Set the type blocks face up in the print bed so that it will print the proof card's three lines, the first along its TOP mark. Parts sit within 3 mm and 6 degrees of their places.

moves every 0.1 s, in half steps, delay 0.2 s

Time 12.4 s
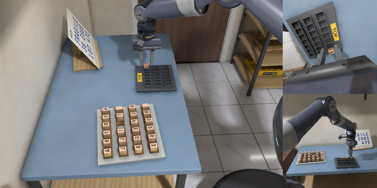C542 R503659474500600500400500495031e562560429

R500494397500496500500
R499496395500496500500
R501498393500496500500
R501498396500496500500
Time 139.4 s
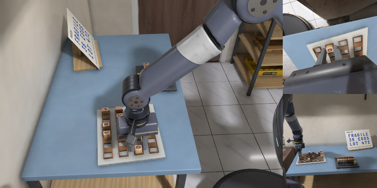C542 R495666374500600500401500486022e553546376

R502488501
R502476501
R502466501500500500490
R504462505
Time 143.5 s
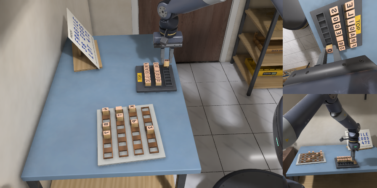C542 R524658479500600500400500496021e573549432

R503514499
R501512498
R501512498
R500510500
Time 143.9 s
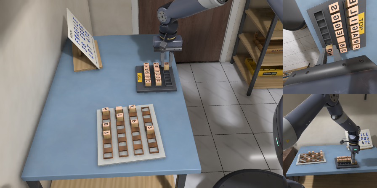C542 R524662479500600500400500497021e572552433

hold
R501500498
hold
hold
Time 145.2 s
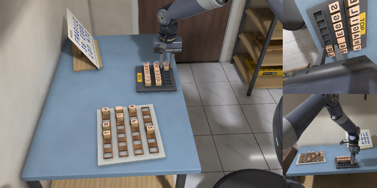C542 R524662479500600500400500497031e572550432

R460484433500496500500
R451486421500496500500
R446490415500496500500
R444496411
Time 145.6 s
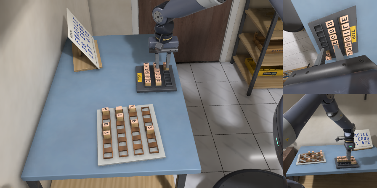C542 R517658468500600501400500495031e568547425

R444498411499496502500
R443498408
R445498409500496500500
R443498408500496500500
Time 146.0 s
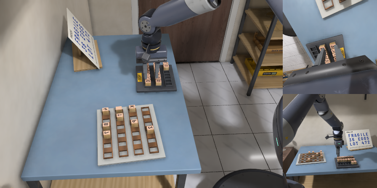C542 R504657448500600500400500493031e561547414

R442498410500496500500
R444500411500496500500
R445504412499496502500
R448508418499496502500
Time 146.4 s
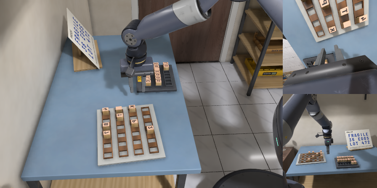C542 R492657431500600501400500490031e556549406

R457512431
R470514451
R482514469499498502500
R491510485
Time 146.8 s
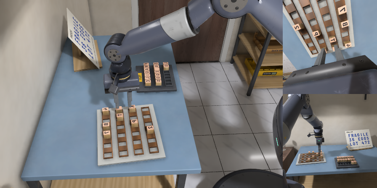C542 R480659411500600501401500488031e549556395

hold
R503500499
hold
R502498501
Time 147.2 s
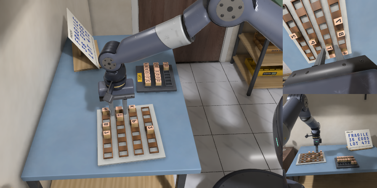C542 R478661408500600500401500487031e548558394

hold
hold
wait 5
R503510502
R505522503500498500500
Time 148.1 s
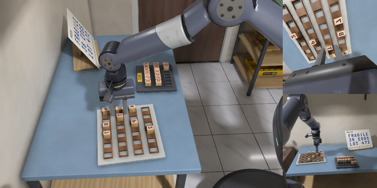C542 R478661408500600500401500487031e548558394

R503524502
R502516501500500500484
R503508499
hold
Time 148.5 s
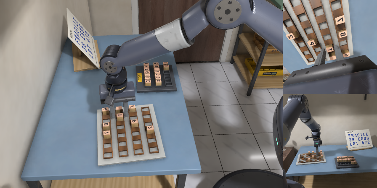C542 R478666409500600500401500486031e547560395

R503500499
hold
hold
R502500501500500500490
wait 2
R502488501
R502476501
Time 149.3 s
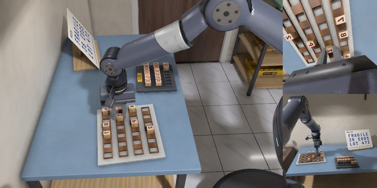C542 R478666409500600500401500486021e547561395

R500464500
R503460502
R513468516
R526478534500502500500
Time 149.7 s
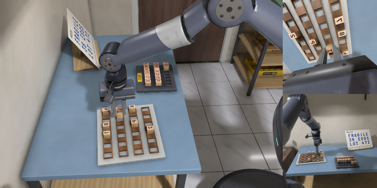C542 R478660409500600500401500486021e549557394

R537482553
R549482568500502500500
R555486577500504500500
R559492582
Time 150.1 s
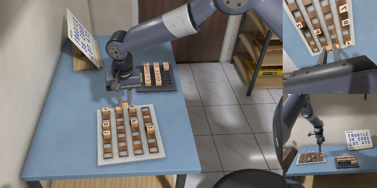C542 R486656420500600500401500488021e554550400

R559498582500504500500
R561498583
R559498582500504500500
R559498582
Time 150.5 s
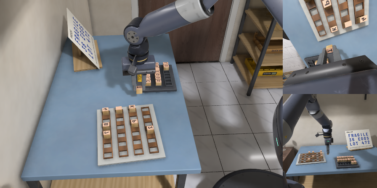C542 R499655438500600500400500490021e560546410

R561498583501504498500
R559498582501504498500
R558500583500504500500
R559502582500504500500
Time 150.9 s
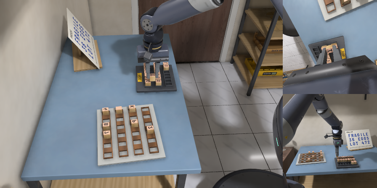C542 R512655456500600500400500493021e567544419

R551504569
R540506555500502500500
R526508536
R517506521
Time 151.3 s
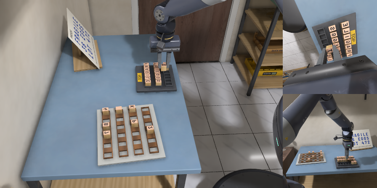C542 R521656470500600500400500495021e571545426

R509502508
hold
hold
hold
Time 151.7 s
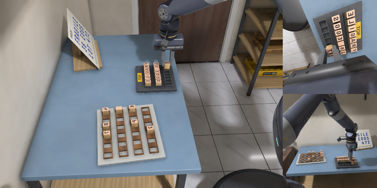C542 R525657474500600500400500496021e573546430

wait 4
R501498498
hold
hold
R503510499502502501500
R502520501502504501500
R502522501
R503518499
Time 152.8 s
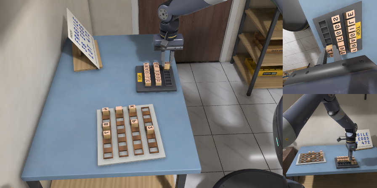C542 R524658474500600500400500496021e573547430

R503514499
R501512498
R501510498
R501510498
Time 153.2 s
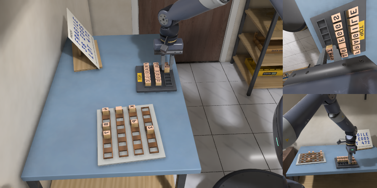C542 R525663474500600500400500497021e572549431

hold
hold
hold
R501500498500500500510
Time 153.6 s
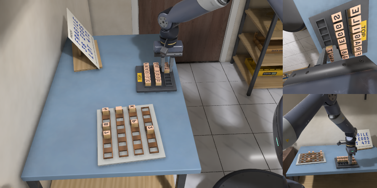C542 R525665474500600500400500497021e571550431

hold
hold
R502498501
R502488501
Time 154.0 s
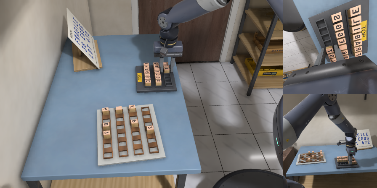C542 R524665474500600500400500497031e571550431

R503474499
R497468491
R484474477
R470482461500498500500
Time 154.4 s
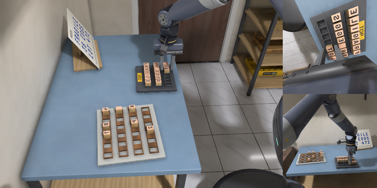C542 R524661474500600500400500497031e572548430

R458484447500496500500
R449486436500496500500
R443490430500496500500
R442496428500496500500
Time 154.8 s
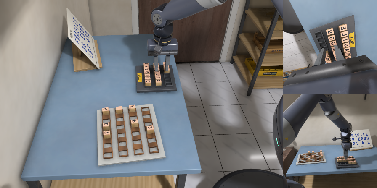C542 R515657463500600500400500495031e568546423

R440498427500496500500
R442498428
R443498427499496502500
R443498427499496502500
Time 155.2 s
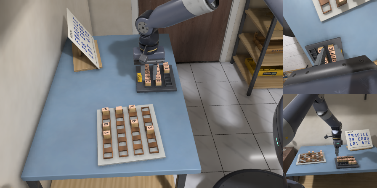C542 R502657447501600501400501493031e561548415

R442498428500496500500
R442502428500496500500
R443504430499496502500
R447506435499496502500
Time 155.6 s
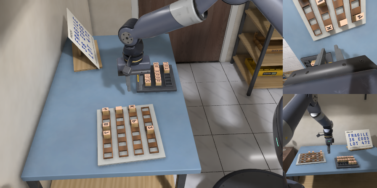C542 R488657431501600501401501490031e554553406

R455512444
R469514460500498500500
R481514474
R492510487
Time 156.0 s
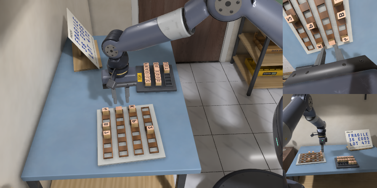C542 R478660419501600500401501487031e549559400

R498504496
hold
hold
hold
hold
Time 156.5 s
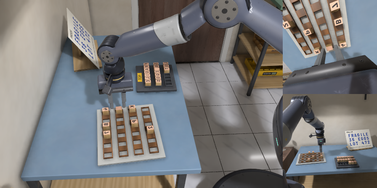C542 R477661417500600500401500487031e548561399

hold
hold
R503498502
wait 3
R502512501
R503522502500498500500
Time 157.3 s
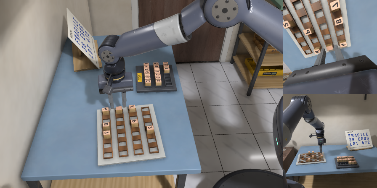C542 R477661417500600500401500487031e548561399

R503522502
R503516499500500500484
R503510499
hold
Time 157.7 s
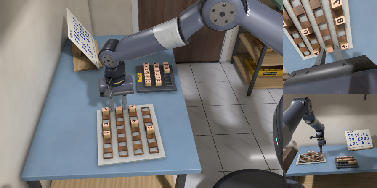C542 R477666417500600500401501486029e547563399

R502500501
hold
hold
R502500501499500502490
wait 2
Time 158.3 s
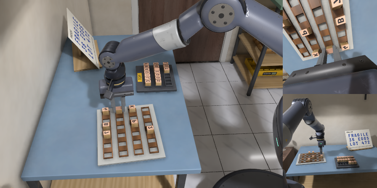C542 R477666417501600500401501486021e547564399

R502488501
R502476501
R502464501
R503460502
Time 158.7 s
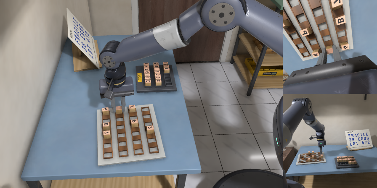C542 R477666417500600500401500486021e547563399

R515466514
R531478530500502500500
R547482549
R558484562500502500500
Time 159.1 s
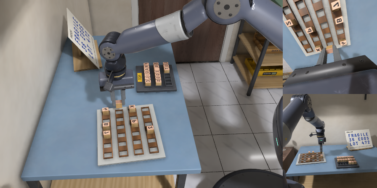C542 R479658420500600500401500487021e550556401

R566488571501504498500
R571492575501506498500
R574496577
R572498576500504500500
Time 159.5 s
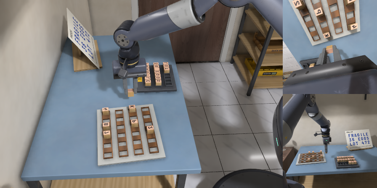C542 R490656431500600500401500489021e556550406

R571498575500504500500
R571498575500504500500
R572500576500504500500
R569502574500504500500
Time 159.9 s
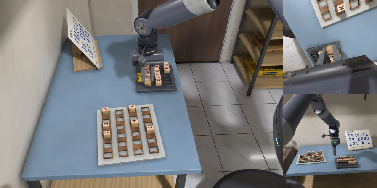C542 R505655448500600500400500492021e564545415

R559504563
R548506551501502498500
R533506534
R521506519500502500500
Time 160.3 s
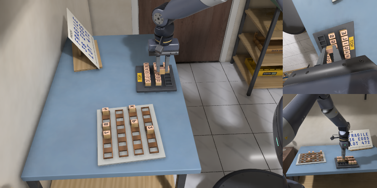C542 R520656464500600499400500495021e571543424

R509504508
hold
R501498498
hold
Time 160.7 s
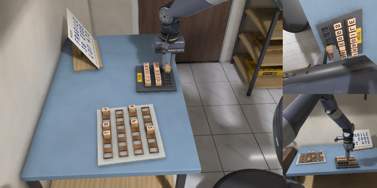C542 R525658469500600500400500496021e573544427

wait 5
R501500498
hold
R501498498
hold
R501500498
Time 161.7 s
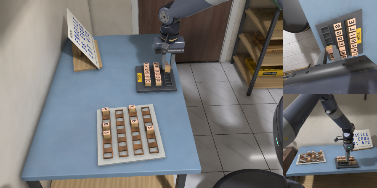C542 R525657469500600500400500496021e573544427

R501508498
R503518499
R503520499
R503518499
R501516498
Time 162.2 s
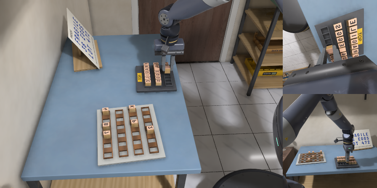C542 R525660469500600500400500496021e572545428

R501512498
R501510498
R503510499
R503506499
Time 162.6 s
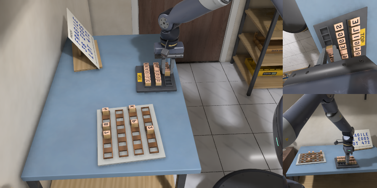C542 R525664469500600500400500496021e571548429

hold
hold
R501498498502500501510
hold
hold
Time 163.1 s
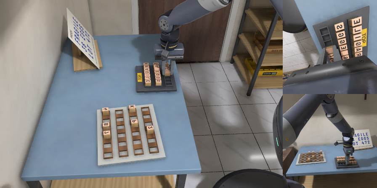C542 R525665469500600500400500496021e571548429

hold
R502496501
R502482501
R499470497
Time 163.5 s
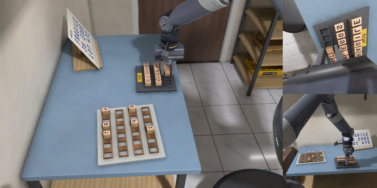C542 R525665469500600500400500496031e571548429

R487470484
R471478471500498500500
R454484458
R441486447500498500500
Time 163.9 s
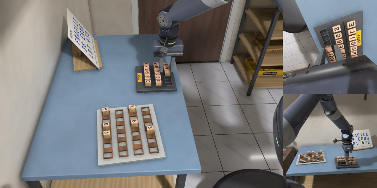C542 R521659466500600500400500495031e571545426

R432488436500496500500
R428494434
R425498432500496500500
R427498433
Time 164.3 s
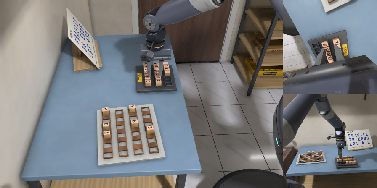C542 R507657453500600500400500493031e564547418

R427498433500496500500
R427498433
R427500433499498502500
R425500432499496502500
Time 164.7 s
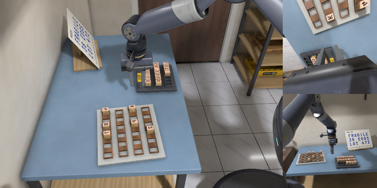C542 R490657438501600501400501491031e555553410

R427502433
R428506434500496500500
R440510446
R452514457499498502500
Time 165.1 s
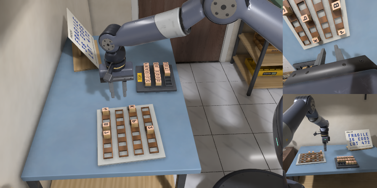C542 R475657425500600500401501489031e549561404

R469514470
R482512481
R491506492
hold
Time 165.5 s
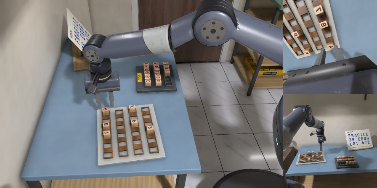C542 R465661416500600500401500487031e543574398

hold
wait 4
R503498502
R502498504
hold
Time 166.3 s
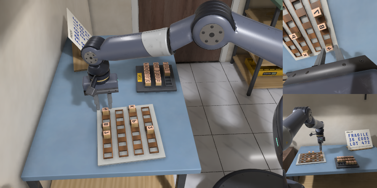C542 R465661416500600500401500487031e543575398

hold
hold
R503510499500498500500
R504522501500496500500
